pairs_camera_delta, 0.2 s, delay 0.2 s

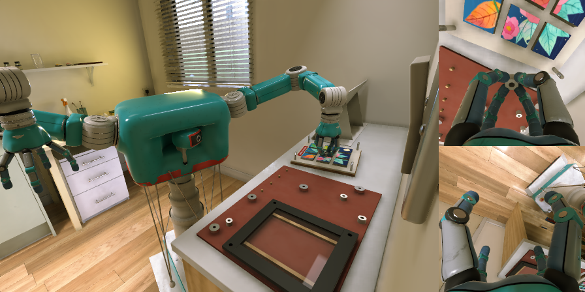R -426 71 538, 8 92 39, 87 -25 42, 120, tips 0 -67 123, 66 0 123, 0 66 123, -66 0 123. L 408 26 853, 8 92 38, 84 -27 47, 14, tips 0 14 122, 14 0 122, 0 -14 122, -13 0 122. Base. Camera 472, -8 -92 -38

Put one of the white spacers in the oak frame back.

R: position x=+0 y=+0 z=+0 grip=+1 thumb thumb_x=+0 thumb_y=+0 thumb_z=+0 index index_x=+0 index_y=+0 index_z=+0 middle middle_x=+0 middle_y=+0 middle_z=+0 ring ring_x=+0 ring_y=+0 ring_z=+0 | L: position x=+88 y=-30 z=+52 rotation rx=-1.0 ry=-8.6 rz=-3.9 grip=-14 thumb thumb_x=+0 thumb_y=-9 thumb_z=-5 index index_x=-14 index_y=+0 index_z=-7 middle middle_x=+0 middle_y=+14 middle_z=-7 ring ring_x=+15 ring_y=+0 ring_z=-8 | base forward=+0 left=+0 turn_left=+0.0
